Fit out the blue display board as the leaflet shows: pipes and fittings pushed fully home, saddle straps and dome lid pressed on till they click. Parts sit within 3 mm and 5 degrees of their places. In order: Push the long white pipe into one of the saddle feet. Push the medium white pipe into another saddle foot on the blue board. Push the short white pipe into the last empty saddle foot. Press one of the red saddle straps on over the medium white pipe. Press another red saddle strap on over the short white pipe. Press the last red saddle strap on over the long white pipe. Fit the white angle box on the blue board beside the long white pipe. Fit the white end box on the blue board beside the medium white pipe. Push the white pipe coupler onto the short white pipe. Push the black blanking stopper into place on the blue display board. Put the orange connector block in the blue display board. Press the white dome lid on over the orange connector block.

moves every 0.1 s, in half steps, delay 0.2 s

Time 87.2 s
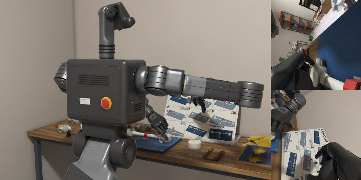C508 R582578656529582549459464584032t515515624i515579625m506544574r490541566l479539560e599542537 L537619668556583501482511598042t513492624i515415625m506455562r490457556l478458551e436579670

L498496499t500503500i500498500
L498490499t501507500i501493500m500501504r500502503l501502502
L498482499i500495500m500502507r500501503l500501503
L498470499t501504500m500501509r500502506l501502505
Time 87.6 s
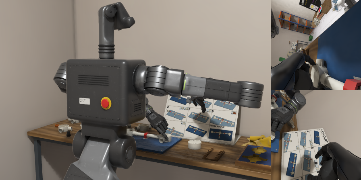C508 R582578656529582549459464584032t515515624i515579625m506544574r490541566l479539560e599542537 L537619668556583501481511598046t514494624i515412625m506455562r490457556l478458551e436579670

L498456499m500500507r500500504l500501504
L498442499m500500505
L498432499r500500502l500500502
L498432499r500500502e499470518
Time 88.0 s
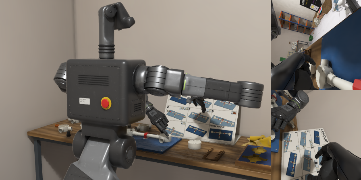C508 R582578656529582549459464584032t515515624i515579625m506544574r490541566l479539560e599542537 L537612668556583501481511598052t515499624i515408625m506457572r490459562l478460556e435576672

L496438499r500500502l501500502
L496456499r500500502
L498472499
L498484499r500501501l500500501
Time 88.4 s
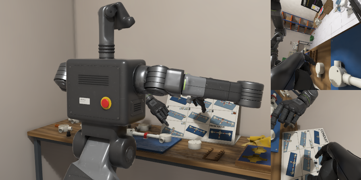C508 R582578656529582549459464584032t515515624i515579625m506544574r490541566l479539560e599542537 L537599668556583502481511598052t515499624i515408625m506457574r490459564l478460558e435571675

Lr500501501
hold
hold
B501503504
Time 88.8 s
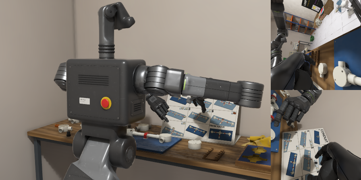C508 R582578656529582549459464584032t515515624i515579625m506544574r490541566l479539560e599542537 L537595668556583501482511598052t515499624i515408625m506457574r490460566l478461560e435570676

B503511515
B505523530
B507534546
B508543557
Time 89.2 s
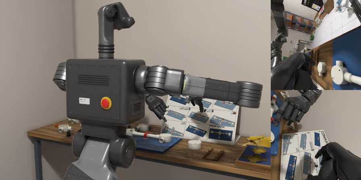C508 R575578664526582551456463582032t515515624i515579625m506544574r490541566l479539560e597542547 L530595674555583504477510597052t515499624i515408625m506457574r490460566l478461560e427570678

B509549564
L499498498 B509551566
B509550567
B508547563
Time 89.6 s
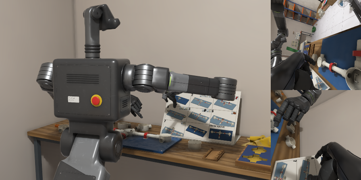C508 R538578696516582555441464572032t515515624i515579625m506544574r490541566l479539560e583542585 L492596698554583514459511591052t515499624i515408625m506457574r490460566l478461560e391570681

B507540553
B505529539
B504518525
B502507509
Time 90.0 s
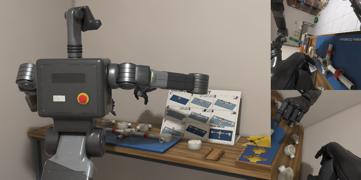C508 R502578717508582556430464562032t515515624i515579625m506544574r490541566l479539560e566542614 L457596711551583523445511583052t515499624i515408625m506457574r490460566l478461560e361570679

hold
hold
R498498499
hold
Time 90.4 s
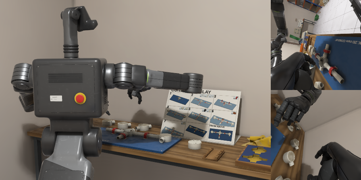C508 R500578718506582557429464560032t515515624i515579625m506544574r490541566l479539560e564542617 L455596712550583524444511582052t515499624i515408625m506457574r490460566l478461560e358570678

hold
hold
hold
Ri500501500 L499498498
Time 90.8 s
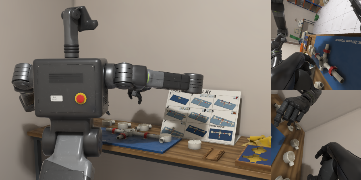C508 R500578719506582557429464560032t515515624i515579625m506544574r490541566l479539560e564542618 L454596712551583524444511582052t515499624i515408625m506457574r490460566l478461560e358570678

R505500489501498498500t501494500i500506500 L489498501500496500500
R512502479t501488500i500512500 L476500504500492500500
R526504462502496494500t500487500i500513500 L460500507500486500500
R541508443502492492500 L445502509500480500500
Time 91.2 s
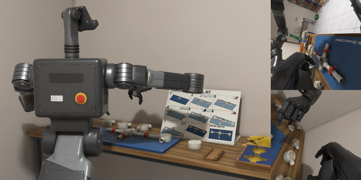C508 R502578717506582557428464560040t515510624i515585625m506544574r490541566l479539560e565541615 L452596713550583525441511580052t515499624i515408625m506457574r490460566l478461560e356570677

R554512428503490490500 L428504513502474501500
R562514422503488490500t500498500 L418504516502468501500
R553512430503490490500 L425504516501470498500
R546510442502492492500 L435504515501476498500
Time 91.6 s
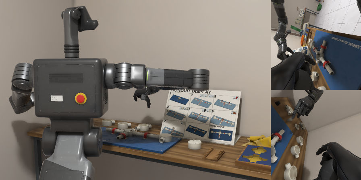C508 R513581702508580559422468553053t515501624i515593625m506544574r490541566l479539560e568533597 L438597716543583535427510567052t515499624i515408625m506457574r490460566l478461560e342571671

R542510448502492492500 L442504515500478500500
R543510450502492492500 L444504515500478500500e453488474
R541510449500492492500e492490441 L444502513500478500500
R540508449502494492500e487504438 L443502511502478501500
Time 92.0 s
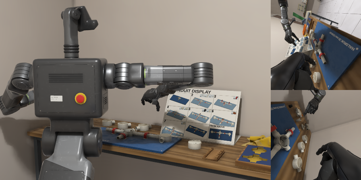C508 R522583691509579561417471549053t515500624i515593625m506544574r490541566l479539560e567528585 L426598719538583541417510555052t515499624i515408625m506457574r490460566l478461560e334571666

R546510442502492492500e481516428 L435504515502476501500
R558516427501488490500 L420508519500470500500
R564514421503488488500 L410506522500466500500
R563514416503488488500 L409506522500464500500
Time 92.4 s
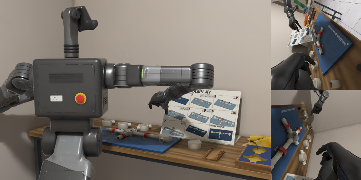C508 R532586679510577563413476543053t515500624i515593625m506544574r490541566l479539560e564528571 L412599723529583548408510539052t515499624i515408625m506457574r490460566l478461560e324569659

R565518417503486488500 L408506524502464501500
R567520419501486488500 L410506524502464501500
R568526424498488487500 L412508525499464502500
R568536430494488484500 L412508525499466502500
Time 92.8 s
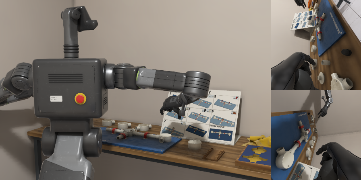C508 R548590658509574567407482533053t515500624i515593625m506544574r490541566l479539560e553535549 L389600729513582556401510509052t515499624i515408625m506457574r490460566l478461560e311563647

R563546439488486482500 L420506525500468500500
R560558449482484482500 L431506522500472500500
R556560458480484482500 L449506517502480501500
R547556466480488482500 L468504512502488501500
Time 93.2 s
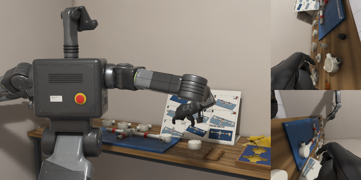C508 R560598645511576564403493525053t515500624i515593625m506544574r490541566l479539560e550537545 L372602733501582557401510487052t515499624i515408625m506457574r490460566l478461560e306559642

R536544475483492487500 L482502505499492502500
R523530484488494490500 L491500502
R513514491 L498500501500500500500
R503504497499498498500
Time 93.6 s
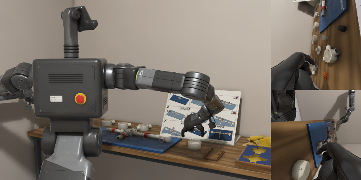C508 R570610637515582555402507516053t515500624i515593625m506544574r490541566l479539560e554535550 L366602735495582557403509479052t515499624i515408625m506457574r490460566l478461560e304557639

hold
R499498502498500499500
hold
hold
